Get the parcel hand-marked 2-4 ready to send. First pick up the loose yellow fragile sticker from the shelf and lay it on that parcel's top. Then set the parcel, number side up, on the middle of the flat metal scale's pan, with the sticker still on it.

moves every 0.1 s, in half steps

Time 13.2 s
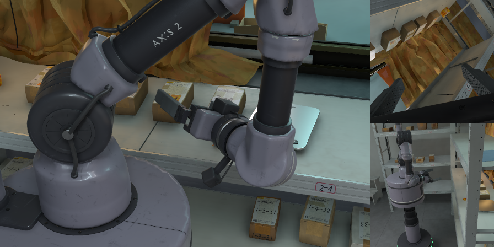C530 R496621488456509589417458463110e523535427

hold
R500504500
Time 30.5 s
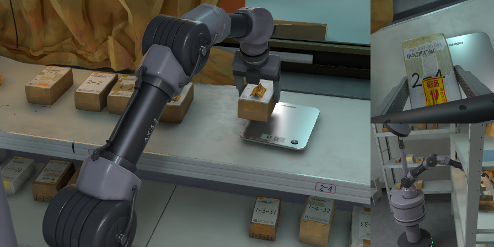C530 R547667576516589543593500464083e492590482

R590506468501508498500
R577512473500508500500
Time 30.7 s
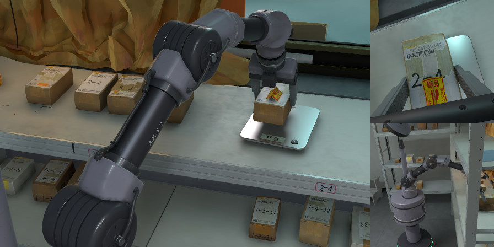C530 R557668573517589542592501461083e497592481

R546522484
R515524495
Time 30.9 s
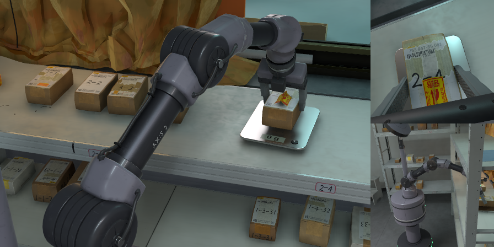C530 R560670572517589542592501460083e500595481

R500516500
R500504500
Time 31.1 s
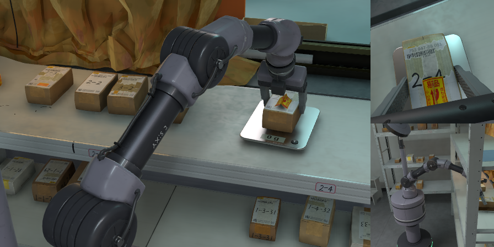C530 R561672572518589542592500460083e500595481

hold
hold
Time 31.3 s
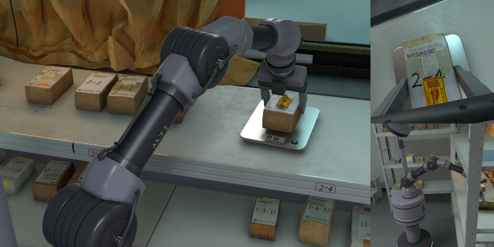C530 R561672572518589542592500460083e500595481

R498504499
R500508500500500500527
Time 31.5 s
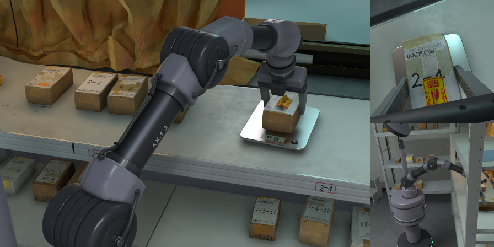C530 R560673572518589542592500460083e500595481

hold
R500502500
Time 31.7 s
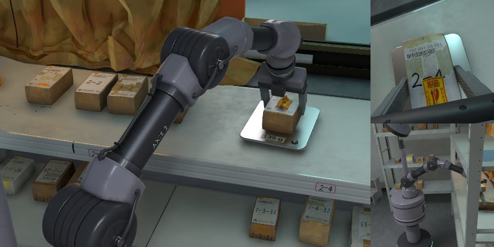C530 R561673572518589542592500460083e501596482

hold
hold
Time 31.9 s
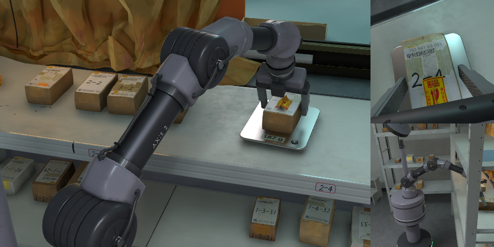C530 R561673572518589542592500460107e500596482

hold
R499498497
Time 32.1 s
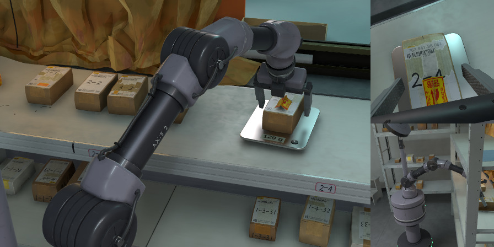C530 R560673572518589542592500460110e501596482

R491490480
R483478460501500498500
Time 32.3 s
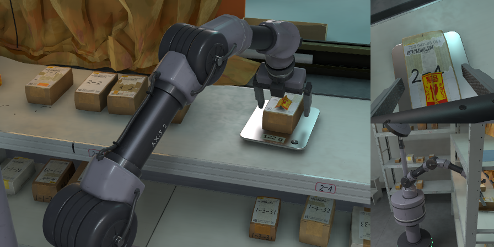C530 R559672569518589542592500460110e500593480

R472466439
R466460423500500500500
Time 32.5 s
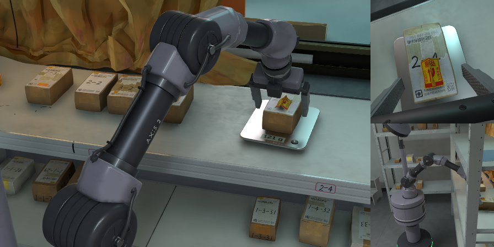C530 R557669564519588543592500460110e497586475

R463456417502500501500
R462456416
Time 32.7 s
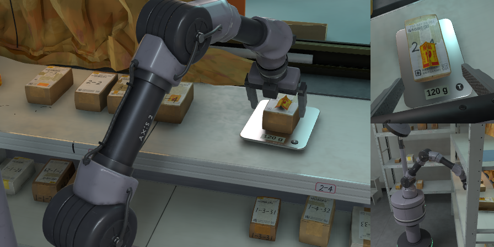C530 R552663552520587545592500460110e492577467

R463458417500500500500
R466460421
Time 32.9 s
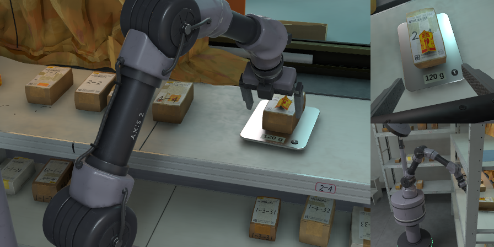C530 R548658544520587545592500460110e487570459

R472468437
R481478456
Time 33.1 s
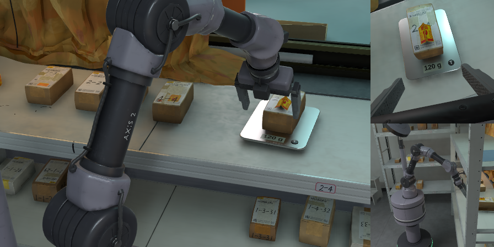C530 R546655537520587545591500460110e483566453

R490490479
R495498492
